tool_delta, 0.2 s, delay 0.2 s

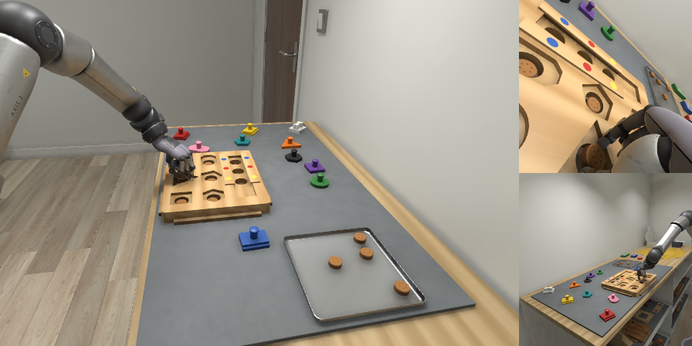R -192 404 706, 0 100 0, 96 0 -29, 14, tips 13 21 104, 13 59 105, 6 38 54, -9 35 48. Base. Camera 1250, 2 48 88, 100 -3 0

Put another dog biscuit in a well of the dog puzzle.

R488532481500500504508t499495500i500504500m500500505r500499504 B500500500
